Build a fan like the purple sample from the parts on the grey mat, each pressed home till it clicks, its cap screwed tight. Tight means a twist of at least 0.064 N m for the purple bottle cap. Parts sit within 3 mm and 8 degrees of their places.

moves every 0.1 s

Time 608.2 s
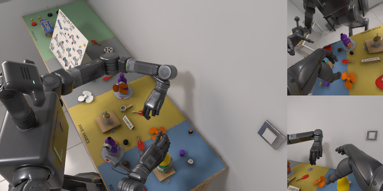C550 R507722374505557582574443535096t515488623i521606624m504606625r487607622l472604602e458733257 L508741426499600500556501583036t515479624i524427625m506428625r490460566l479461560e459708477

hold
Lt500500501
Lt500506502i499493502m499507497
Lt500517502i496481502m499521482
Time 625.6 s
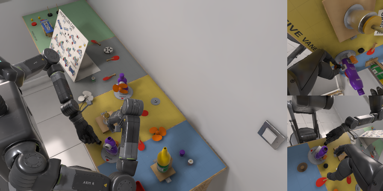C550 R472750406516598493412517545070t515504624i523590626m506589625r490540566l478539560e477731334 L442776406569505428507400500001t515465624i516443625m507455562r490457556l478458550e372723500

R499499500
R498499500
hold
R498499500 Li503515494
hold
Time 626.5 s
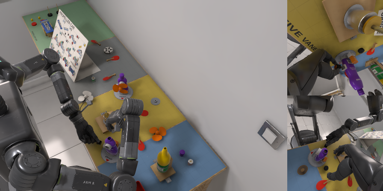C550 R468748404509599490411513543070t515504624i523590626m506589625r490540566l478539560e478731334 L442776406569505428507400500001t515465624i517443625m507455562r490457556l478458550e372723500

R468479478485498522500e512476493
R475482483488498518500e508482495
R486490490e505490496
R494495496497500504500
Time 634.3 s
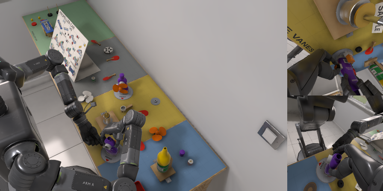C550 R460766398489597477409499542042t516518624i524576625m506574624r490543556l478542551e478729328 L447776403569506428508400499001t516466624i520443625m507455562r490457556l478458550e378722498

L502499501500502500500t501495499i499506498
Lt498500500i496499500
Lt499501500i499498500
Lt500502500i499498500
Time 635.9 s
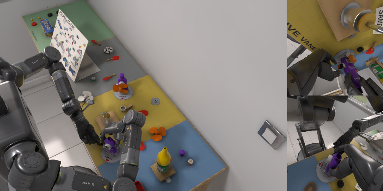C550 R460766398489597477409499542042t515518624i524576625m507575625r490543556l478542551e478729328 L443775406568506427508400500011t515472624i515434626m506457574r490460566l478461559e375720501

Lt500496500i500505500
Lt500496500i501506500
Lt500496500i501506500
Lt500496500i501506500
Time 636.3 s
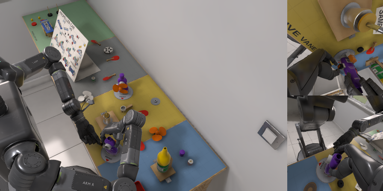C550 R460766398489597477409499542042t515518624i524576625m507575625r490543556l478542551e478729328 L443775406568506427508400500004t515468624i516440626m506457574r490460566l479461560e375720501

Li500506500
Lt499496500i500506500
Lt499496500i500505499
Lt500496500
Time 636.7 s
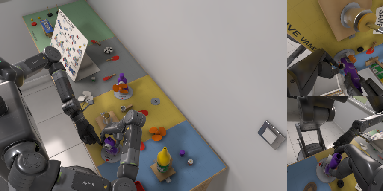C550 R460766398489597477409499542042t515518624i524576625m507575625r490543556l478542551e478729328 L443775406568505427508400500000t515463624i516447626m506457574r490460566l479461560e375720501

Lt500496500
Lt500496500i500501500
Lt500498500i500501500
Lt501493498i501507498m500500499r500500499l500500499
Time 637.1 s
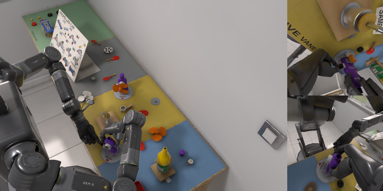C550 R460766398489597477409499542042t515518624i524576625m507575625r490543556l478542551e478729328 L443775405568505427508400500000t515460625i516448626m506457574r490460566l479461560e375720501

Lt502485494i503516494m501500497r500500497l501499498
Lt502484494i503516494l501499497
Lt501494498i501507498m500500497r500500497
Lt500497499i498504499m500500497r500500497l500500498
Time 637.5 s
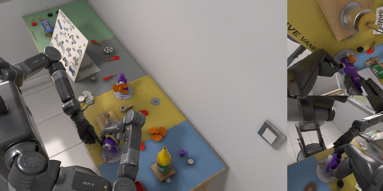C550 R460766398489597477409499542042t515518624i524576625m507575625r490543556l478542551e478729328 L443775405568505427508400500000t515459624i520450626m507457571r490460563l479460557e375720501

Rt497522496i498488498 L501499498i498503499m500500497r500500497l500500498
R498505500 L502499497m500500497r500499498l500499498
R495505501 L504498496m500499499
R492505502 L506498497
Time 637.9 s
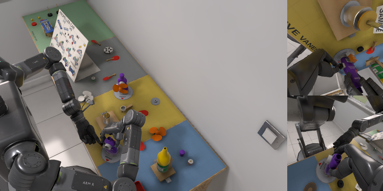C550 R459766398489597477409499542042t515516624i524574625m507573624r490543556l478542551e478729328 L443775405568506427508400500000t514460624i517450625m506456568r490459560l479459554e376720500

R490505503 L509497496
R489504503t498525495i498493499m500496500 L511497495i501503499l500500501
R488504504t502528495i499495499m499495499 L513496494t501496498i501502499
R488504504 L513495494t500497499i501500500
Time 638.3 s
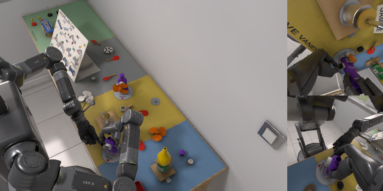C550 R458766399490597476409501542043t513509624i522568624m507568624r490543556l478542551e478730328 L444775404568507427510400500000t514462625i518451625m506456568r490459560l478459555e377719500

Li500498501m500501502r500500502l501501502
Li500498500m500501503
Lr500500502
Lt501494498i501502499m500500501
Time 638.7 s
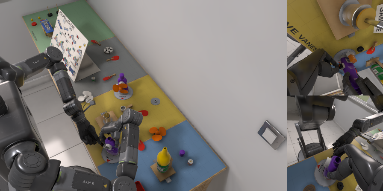C550 R457766399491597476409502542044t516506624i522566624m506565623r490543556l478542551e478730329 L444775404568507427510400500000t514461624i517449625m506457571r490459562l479460557e378719500

Lt501495498m500500499r500500499l500500499
R489503503 L513495494500500498500m500500498
R488503503 L515495493i501502499
L516494493r500500499l500500499
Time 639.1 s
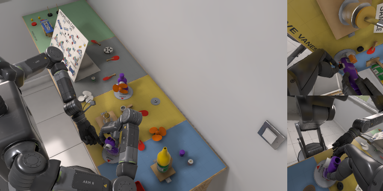C550 R457766399491597476409502542047t516503624i522566624m506565623r490543556l478542551e478730329 L445775404568508427511401500000t514460624i517449625m506457569r490459561l479460556e379719500

hold
Lt501496499i501502500
hold
Rt501538495 Lm500499499r500499500
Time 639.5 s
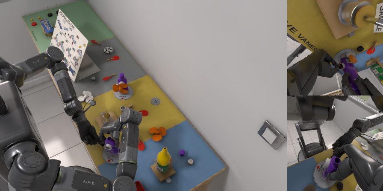C550 R457766399491597476409502542048t516503624i522566624m506565623r490543556l478542551e478730329 L445775404568508427511401499000t514460624i517449625m506456569r490459561l478460555e379719499

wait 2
Lt501496498
hold
R489504503 L515495493
R488504504 L516495493t501497499
L516494493i501501499
hold
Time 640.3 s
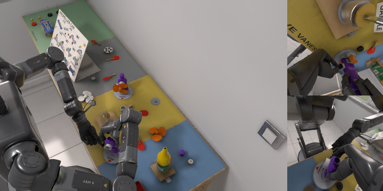C550 R457765400492597476409502542048t516502624i522566624m506565623r490543556l478542551e478729329 L445775403568508427511401499000t514461623i517449625m506456568r490459561l478460555e380719499

hold
R489506502
hold
hold
L515494494
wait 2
R493506500 L511495496
R498506498 L506497498
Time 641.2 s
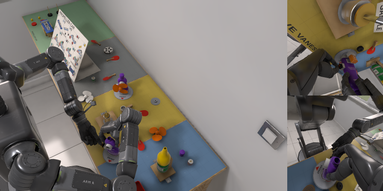C550 R457765400492597476409502541048t516502624i522566624m506565623r490543556l478542551e478729329 L445775403568508427511401499000t514460623i517448625m506456568r490459561l478460555e380719499

R503506496 L501499500
R506505495 L496500502
R503503497 L496500502t500501500i500498501m500501501r500500501l501500501
Rt501527496i500494499m499494498 Lt500509501i499490502m500501504r500501503l500500502
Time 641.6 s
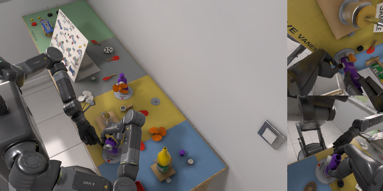C550 R460766398490597477409500541042t516514624i523571625m506570624r490543556l478542551e478729328 L444775404568506427509400500000t514460623i517448625m506456568r490459561l478460555e377720500

Rt501523496i499490498m499490497 Lt500514501i498484501m500500506r500501505l500501504
Rt502522496 Lt500513500m500500505r500501503
R499502499 Lt500507500i499493499r500500502l500500502
hold
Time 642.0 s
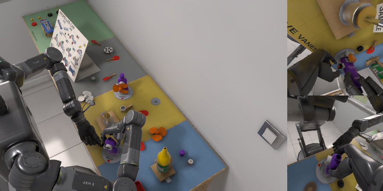C550 R460766398489597477409499541042t515515624i523572625m506571624r490543556l478542551e478729328 L444775404568506427508400500014t514474624i516433626m506457574r490460565l478461559e377720500

Lt500500501
Li499500500
hold
Lt501499499
hold
Lt501499500
hold
L499500499500499500500
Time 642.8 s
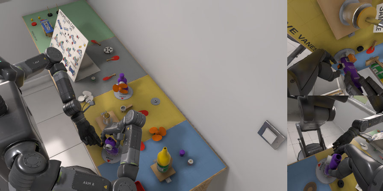C550 R460766398489597477409499541042t515515624i523572625m506571624r490543556l478542551e478729328 L444775404568506427508400500013t515473624i515432626m506457574r490459566l478461559e377720500

Rt503521496 L499502498500497500500
L500502497501495500500
L504502495501495500500
Rt503520497i499491498m500491497 L508501494500496500500
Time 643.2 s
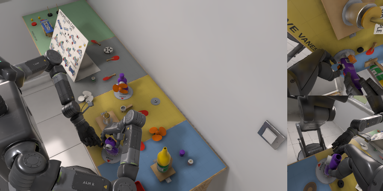C550 R460766398489597477409499541042t515515624i523572625m506571624r490543556l478542551e478729328 L445776403571507430508400499013t515473624i515432626m506457574r490459566l478461559e376724498

L509501495
L506500497500499500500
L503499498
hold
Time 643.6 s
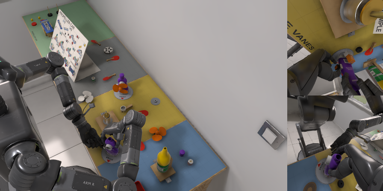C550 R460766398489597477409499541042t516514624i523572625m506571624r490543556l478542551e478730328 L447776402573506432509400500013t515473624i515432626m506457574r490459566l478461559e378726497

hold
Lt500495500i500504500
hold
Lt500495500i501504500
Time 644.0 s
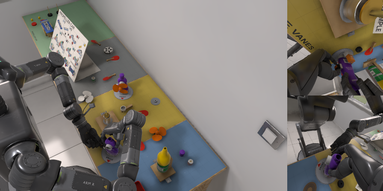C550 R460766398489597477409499541042t516514624i523572625m506571624r490543556l478542551e478730328 L448776402573506432509400500007t515469625i515435626m506457574r490459566l478461559e378726497

Lt500495500i501504500
Lt499500500i501504500
Lt500501500i500504500
Li500504500
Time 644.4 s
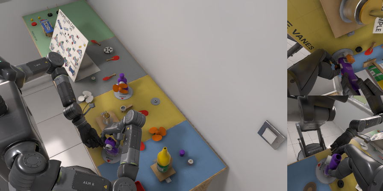C550 R460766398489597477409499541042t516514624i523572625m506571624r490543556l478542551e478730328 L448776402573506432509400500005t515468625i516440626m506457574r490459566l478461559e378726497

Li500504500
Li501505500
Lt500495499i500504499
Lt501488497i502510496m500500497r500500498l501500498
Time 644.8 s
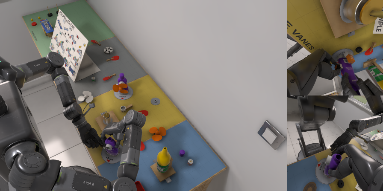C550 R460766398489597477409499541042t516514624i523572625m506571624r490543556l478542551e478730328 L448776402573507432509400500003t515468625i516443626m506457574r490459566l478461559e378726497

Lt501487496i502511495r500500497
L499499500t501487496i502512495m500500497l501499497
L497499501i502513495m500500497r500500497
L495500502i502514495m500500497r500500497l500500498
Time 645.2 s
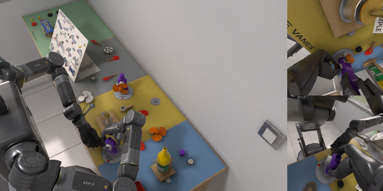C550 R460766398489597477409499541042t516515624i523572625m506571624r490543556l478542551e478730328 L447776402573506432509400500001t515466624i517443625m506456570r491459562l479460556e378726497

L494500502t501486496i502516495m500500497l500500498
L494500502t501484495i502518494m500500497r499500497l500500498
Lt501481493i503519492m500500497l500499498
Lt502479493i504521491m500500497r500499497l500499498
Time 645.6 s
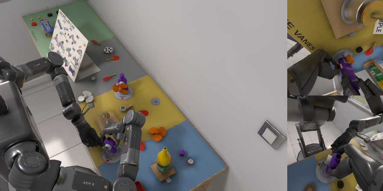C550 R459766398488597477409499541042t517516624i523574625m506573624r490543556l478542551e478730328 L447776402573506432508400500001t516466624i516444626m507456566r490460559l478459553e377726497

Lm500500497l500499498
Lr500499498l500499498
Li504520491m500499498
hold
Lt501480492m500499499r500499499
hold
Lt501483494i503516493
R500500499 Lt500494498i501506498
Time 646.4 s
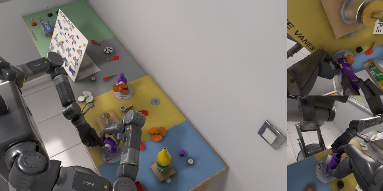C550 R459766398488597477409499541042t517516624i523574625m506573624r490543556l478542551e478730328 L447776402573506432508400500002t515466624i516443626m507455563r490458556l478458551e377726497

R498499499t501514498i499492499m500491497 L498500500t500501500i500499500r500501500
Rt500506500i500497500m500497499 L498500501t500501500
Rt500499500i500501500m500501500 Lt500501500i499499500
R499498499i500501500m500502500 L498499501t500502500i499498500
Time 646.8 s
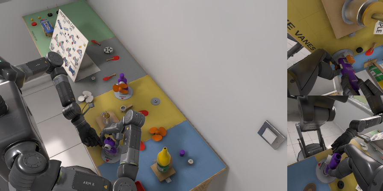C550 R459766398489597477409499541044t517515625i523575625m506573624r490543556l478542551e478730328 L446777402573506432509400500005t515469625i516442626m507455563r490459556l478458551e377726497

R499498498t500499500i500502500m500503500 L497499500t500504500i499494500m500501501r500500501l500500501
Rt500498500i500502500m500503500 L493499502t500510499i499489499m500500502r500500504l500502504
R500498498t500495500i500505500m500506500r500499501l500500501 L488499504t500507500m500501507r500501504l500501503
R499497499t499491500i500510501m500511501r500498504l501498503 L481499507t500503500i500495500m500502506r500501506l501502505
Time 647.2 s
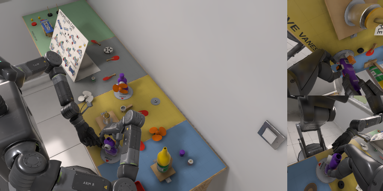C550 R459766398489597477409499541053t517511625i523580625m506578624r490542556l478542552e478729327 L443776404573507432509400500018t515477624i515431625m507456568r490459560l478460554e375725498

R499496499t499491500i500511501m500512501l501497504 L475499508m499501507l500500503
R499489499t499495500i500507500r500499506l500499504 L476500508m499500505r500500504l500500503
R499479499l500500503 L481499506t500499500l500500502
R500463500r500500502l500500503 L489499503r500500502l501501502
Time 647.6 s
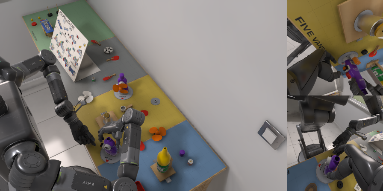C550 R459761398489597477409499541069t516504625i523589626m506589625r490541563l478540557e479728327 L435776407573506432509400500017t515476625i515430626m506457573r490460565l478460558e367725501

R499453500i501501500m500501500r500500502
R500453500r500500502
R499464499r500500502l501500501
R499478499r500500502l501500501e505487502
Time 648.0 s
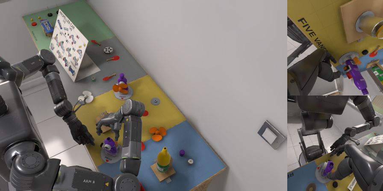C550 R459746398489597477409500541070t515504625i524589626m506589625r490541565l478540558e482721329 L435777407573506432509400500017t515476625i515430626m506457573r490460566l479461559e365725501

hold
Rr500499501l500499501
hold
hold
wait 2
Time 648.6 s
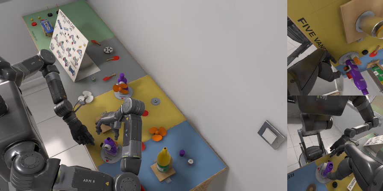C550 R459744398489597477409499541070t515504625i524589626m506589625r490540566l478539560e483720329 L435777407573506432509400500017t515476625i515430626m506457573r490460566l479461559e365725501

R499491499 L499491500
R499481499e505485500 L499481500
R499467499e509473501 L499468500m500500501
R498460498 L499461499
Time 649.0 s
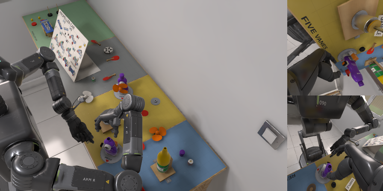C550 R459736398489597477409499541070t515504625i524589626m506589625r490540566l478539560e484715329 L435769407573506432509400500017t515476625i515430626m506457574r490460566l479461559e366721503

R498462498 L499463499
R498470498 L499470499
R499483499 L499483500
hold
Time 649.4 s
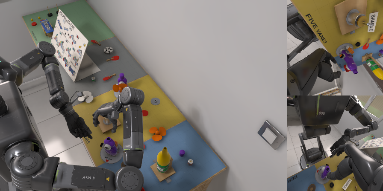C550 R458726397489597477409499541070t515504625i524589626m506589625r490540566l478539560e486708330 L434759407573507432509400500017t515476625i515430626m506457574r490460566l479461559e368715505

hold
L500499499
hold
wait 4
B504500500
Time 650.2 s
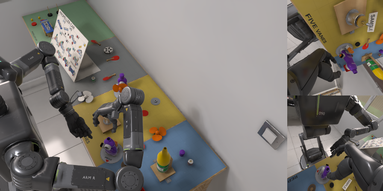C550 R458726397489597477409499541070t515504625i524589626m506589625r490540566l478539560e486708330 L435759407573506432509400500017t515476625i515430626m506457574r490460566l479461559e368714505

B515500500
B530500500
B540499500
B541499500
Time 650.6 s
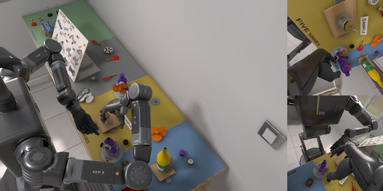C550 R466726402489597477409500541070t516504625i524589626m506589625r490540566l478539560e495708336 L442759411573506432508400500017t515476625i515430626m506457574r490460566l479461559e377714510

B532500500
B516500500
hold
hold
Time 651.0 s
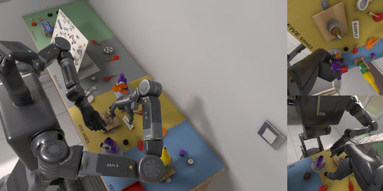C550 R474726406489597477409499541070t516504625i524589626m506589625r490540566l478539560e502708339 L451759416573506431509400500017t515476625i515430626m506457574r490460566l479461559e384715514

hold
hold
hold
hold
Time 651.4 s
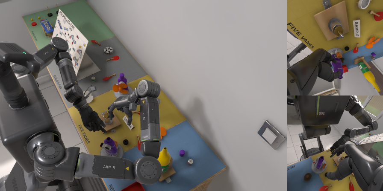C550 R474727406489597477409499541070t516504625i524589626m506589625r490540566l478539560e502708339 L451759416573506432509400500017t515476625i515430626m506457574r490460566l479461559e384714514

hold
hold
hold
hold
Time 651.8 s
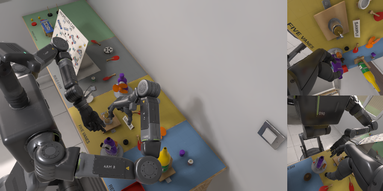C550 R474726406489597477409499541070t516504625i524589626m506589625r490540566l478539560e502708340 L450759416573506432509400500017t515476625i515430626m506457574r490460566l479461559e384714514

L500500500
R503500502500503501500t499503500i500497500m500497500 L500499500
R511502506500508503500t500504500i499498500
R524506511500516505500t499500500i500499500m500499500
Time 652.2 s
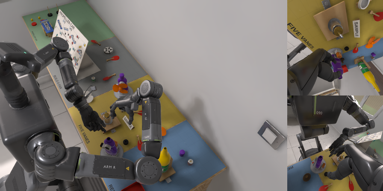C550 R476727408485596477412497547065t515507625i524587626m506587625r490540566l478539560e502709339 L450759416573506432509400500017t515476625i515430626m506457574r490460566l479461559e384714514

R539511515500524507500t500503500i500496500m500495500 L499499499
R550515516501530507500t500508500i500491500m500490500
R557520513500532507500t500510500i500489500m500488500
R559523507500531506500t500510500i500489500m500493500
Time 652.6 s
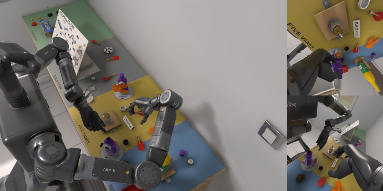C550 R495733413469594486436490576047t515515625i524578626m506576625r490540566l478539560e501711336 L450759416573506432509400500017t515476625i515430626m506457574r490460566l479461559e384714514

R559525501499530505500t500508500i500495500m500495500
R559527496499529503500t500503500i500496500m500497500
R557528491498528501500m500499500
R555529486498527500500t500506499i500496499m500496499r500500499l501501499
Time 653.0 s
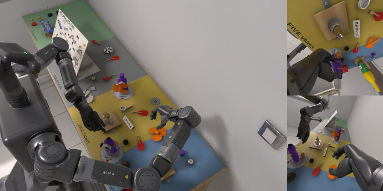C550 R517744412461592497469489594038t515520625i524572626m506573625r490540566l478539560e500713332 L450759416573506432509400500017t515476625i515430626m506457574r490460566l479461559e384714514

R553529481498525500500t500502500i500500499m500499500r500501500l501500500
R551529477498524499500i500501500
R549529473497523499500
R548529469496523498500t500499500
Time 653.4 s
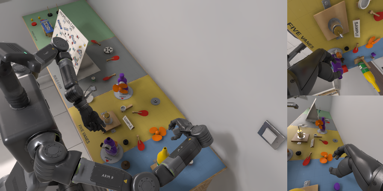C550 R536755403461592506499493600035t515522625i524573625m506572625r490541566l479539560e499715328 L451759416573507432509400500017t515476625i515430626m506457574r490460566l479461559e384714514

R546528466496522497500
R543527463496521496500
R541525460495520496500
R537521461496518496500
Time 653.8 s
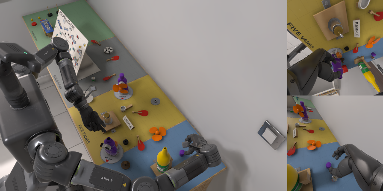C550 R553766389467594511526498596036t515521625i524573625m506572625r490541566l479539560e498716324 L451759416573507432509400500017t515476625i515430626m506457574r490460566l479461559e384714514

R530516467496514497500
R519510478498509497500
R508503490498505498500
R501500497
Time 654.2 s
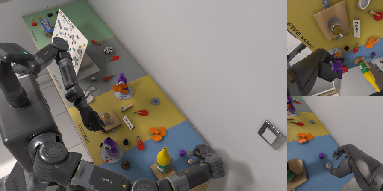C550 R560770381471595512537500593036t515521625i524572625m506572625r490541566l479539560e497716322 L451759416573507432509400500017t515476625i515430626m506457574r490460566l479461559e384714514

hold
hold
hold
R499498500
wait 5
R498498502
hold
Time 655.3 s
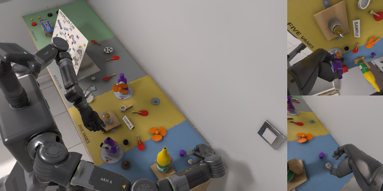C550 R560770381471595511537500593036t515521625i524572625m506572625r490541566l479539560e497716322 L451759416573507432509400500017t515476625i515430626m506457574r490460566l479461559e384714514

hold
R499498500
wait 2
R498504501
R496511501
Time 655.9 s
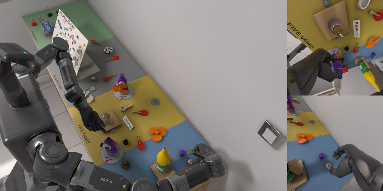C550 R560770382471595511537500593036t515521625i524572625m506572625r490541566l479539560e497716322 L451759416573507432509400500017t515476625i515430626m506457574r490460566l479461559e384714514

R495519501
R495522501
R495522501
R495520501
